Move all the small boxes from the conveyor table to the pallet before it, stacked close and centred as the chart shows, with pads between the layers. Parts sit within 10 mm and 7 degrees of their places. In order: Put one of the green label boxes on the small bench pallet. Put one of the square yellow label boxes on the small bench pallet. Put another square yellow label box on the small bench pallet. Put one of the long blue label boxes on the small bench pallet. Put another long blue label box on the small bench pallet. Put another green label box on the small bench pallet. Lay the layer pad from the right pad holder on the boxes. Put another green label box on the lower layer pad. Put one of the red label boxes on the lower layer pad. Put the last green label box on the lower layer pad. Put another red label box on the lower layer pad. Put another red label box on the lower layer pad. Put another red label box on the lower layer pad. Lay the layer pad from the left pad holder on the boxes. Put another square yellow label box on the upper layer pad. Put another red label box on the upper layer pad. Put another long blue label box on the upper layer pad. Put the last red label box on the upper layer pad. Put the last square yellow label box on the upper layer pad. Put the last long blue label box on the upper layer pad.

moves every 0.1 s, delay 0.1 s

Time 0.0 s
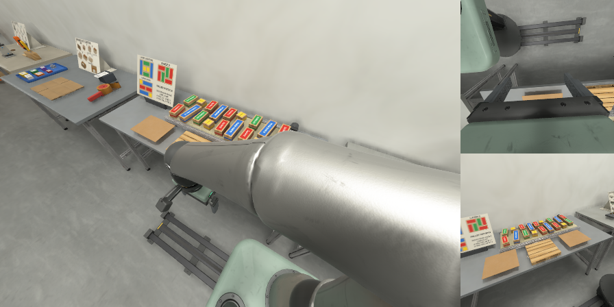C551 R473624302500600500414500551110e531519249

hold
R507500504
R517500510
R529500518
R538500524
R544500527
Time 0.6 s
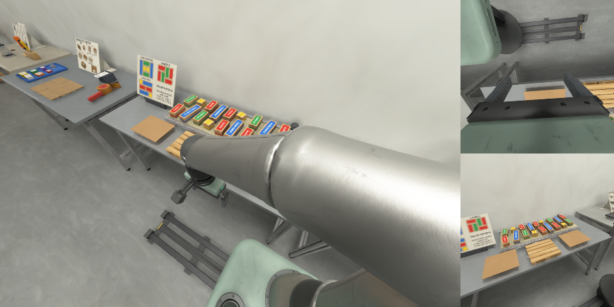C551 R485624310500600500414500551110e534519249

R546500528
R546500528
R547500526
R548500523
R549500521
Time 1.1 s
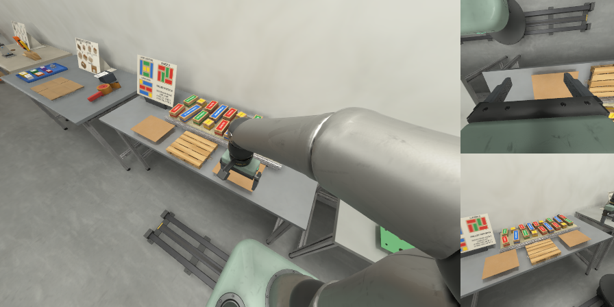C551 R511624324499600500414500551110e538519251

R550500518
R552500515
R552500512
R552500509
R553500505
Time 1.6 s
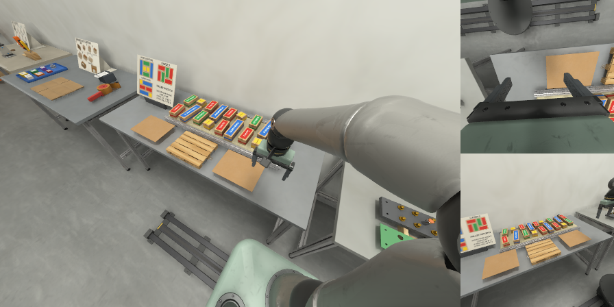C551 R540624332500600500414500551110e541519254

R554500502
R553500500
R553500497
R553500495
R553500494
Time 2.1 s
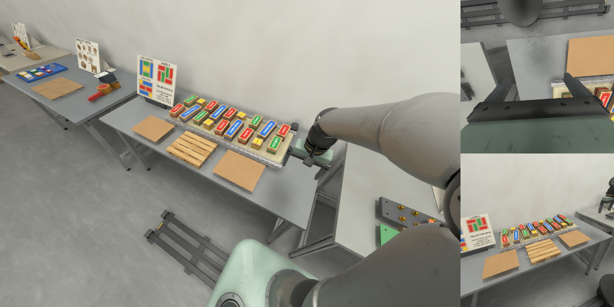C551 R570624331499600500414500551110e545520257

R552500494
R552500493
R543500494
R530500496e503503510
R516500498
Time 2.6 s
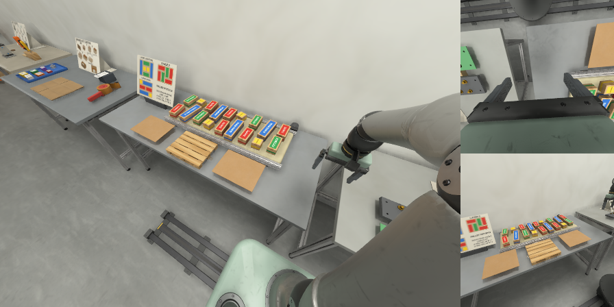C551 R595623328500600500414500551110e549521263

R506500500
R502500500
hold
R500500500
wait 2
B500502500
B500506500
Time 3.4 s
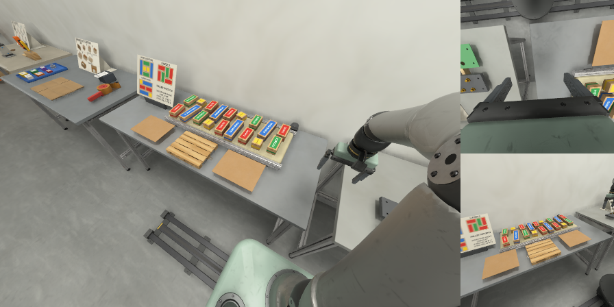C551 R597623328500600500414500551110e549522263

B500513500
B500519500
B500525500
B500531500
B500537500
